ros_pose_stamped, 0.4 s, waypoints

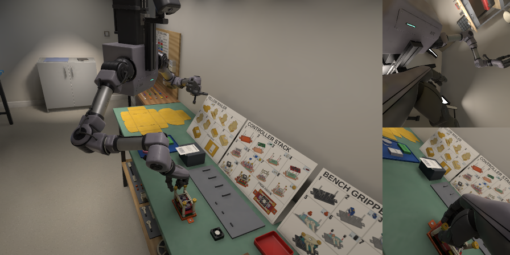R 441 -424 88, 0 -1 -100, 43 90 -1, 16, tips 15 31 124, 22 62 125, 5 62 125, -11 40 64, -27 38 58. L 358 107 349, 74 -64 18, 65 65 -39, 96, tips 15 12 123, 26 -105 124, 5 -106 125, -16 -106 122, -40 -102 103. Base. Camera 694 -1106 727, -26 86 -44, 95 32 7
right_pose: {position: {x: 0.4413, y: -0.4237, z: 0.0878}, orientation: {x: 0.222, y: 0.975, z: -0.005, w: 0.004}}
right_gripper: {position: 0.0163}
right_thumb: {thumb_x: 0.0148, thumb_y: 0.0307, thumb_z: 0.1244}
right_index: {index_x: 0.0218, index_y: 0.0617, index_z: 0.1252}
right_middle: {middle_x: 0.0050, middle_y: 0.0624, middle_z: 0.1253}
right_ring: {ring_x: -0.0113, ring_y: 0.0401, ring_z: 0.0642}
right_little: {little_x: -0.0271, little_y: 0.0379, little_z: 0.0579}
left_pose: {position: {x: 0.3584, y: 0.1071, z: 0.3487}, orientation: {x: 0.097, y: 0.632, z: -0.408, w: 0.652}}
left_gripper: {position: 0.0960}
left_thumb: {thumb_x: 0.0151, thumb_y: 0.0120, thumb_z: 0.1231}
left_index: {index_x: 0.0259, index_y: -0.1055, index_z: 0.1244}
left_middle: {middle_x: 0.0050, middle_y: -0.1062, middle_z: 0.1253}
left_ring: {ring_x: -0.0161, ring_y: -0.1063, ring_z: 0.1217}
left_little: {little_x: -0.0397, little_y: -0.1021, little_z: 0.1032}
base: {forward: 0.0000, left: 0.0000, turn_left: 0.000}

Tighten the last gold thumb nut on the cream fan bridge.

right_pose: {position: {x: 0.4423, y: -0.4224, z: 0.0891}, orientation: {x: -0.003, y: 1.000, z: -0.002, w: 0.000}}
right_gripper: {position: 0.0072}
right_thumb: {thumb_x: 0.0148, thumb_y: 0.0374, thumb_z: 0.1245}
right_index: {index_x: 0.0217, index_y: 0.0592, index_z: 0.1254}
right_middle: {middle_x: 0.0050, middle_y: 0.0575, middle_z: 0.1247}
right_ring: {ring_x: -0.0114, ring_y: 0.0402, ring_z: 0.0658}
right_little: {little_x: -0.0272, little_y: 0.0379, little_z: 0.0599}
left_pose: {position: {x: 0.3586, y: 0.1073, z: 0.3488}, orientation: {x: 0.097, y: 0.632, z: -0.408, w: 0.652}}
left_thumb: {thumb_x: 0.0150, thumb_y: 0.0120, thumb_z: 0.1231}
left_index: {index_x: 0.0259, index_y: -0.1054, index_z: 0.1244}
